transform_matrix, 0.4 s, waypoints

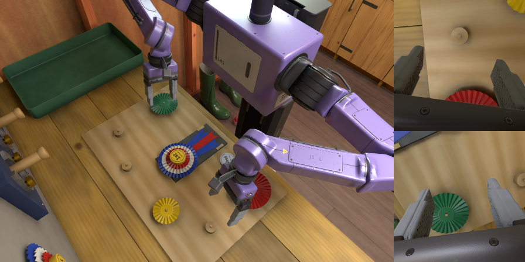R 358 -86 154, 20 18 -96, 97 -17 16, 69. L 422 304 112, 39 6 -92, -19 -97 -15, 89. Base. Camera 637 465 836, -35 -45 -82, -79 61 0
right matrix: 0.136 0.971 0.195 0.358 0.968 -0.172 0.181 -0.086 0.209 0.165 -0.964 0.154; gripper: 0.069
left matrix: 0.902 -0.188 0.389 0.422 -0.230 -0.971 0.064 0.304 0.365 -0.147 -0.919 0.112; gripper: 0.089
base: 0.000 0.000 0.000

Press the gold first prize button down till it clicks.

right matrix: 0.137 0.971 0.194 0.358 0.969 -0.172 0.177 -0.088 0.205 0.163 -0.965 0.153
left matrix: 0.902 -0.188 0.388 0.423 -0.230 -0.971 0.064 0.304 0.365 -0.147 -0.919 0.112
